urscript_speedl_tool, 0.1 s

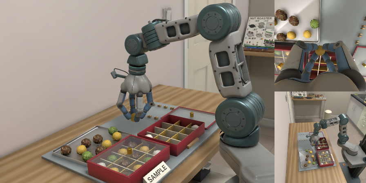R -28 417 1032, -9 99 6, 96 7 25, 27, tips 0 -24 157, 23 0 158, 0 23 158, -23 0 158. Base. Camera 520, -1 30 95, 100 5 0

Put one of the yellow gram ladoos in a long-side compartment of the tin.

speedl(in_tool([0.005, 0.229, -0.016, 0.02, 0.03, 0.21]), a=5)
rq_move(235)
set_thumb([0.000, 0.000, 0.000])
set_index([0.000, 0.000, 0.000])
set_middle([0.000, 0.000, 0.000])
set_ring([0.000, 0.000, 0.000])
set_base([0.000, 0.000, 0.00])
